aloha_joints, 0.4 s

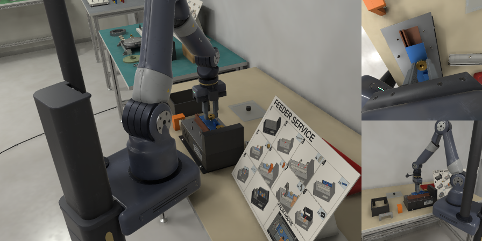R joints -15 28 111 0 41 -53, 393 91 976, 0 0 -100, 93 -38 0, 27. Torso joints 582. Base. Camera -449 -792 1629, 54 69 -48, 75 -66 -10
[-0.262, 0.488, 1.936, 0.007, 0.713, -0.929, 0.24, 0.582, 0.000, 0.000, 0.000]

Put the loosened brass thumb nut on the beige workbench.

[-0.261, 0.484, 1.937, 0.000, 0.715, -1.879, 0.00, 0.582, 0.000, 0.000, 0.000]
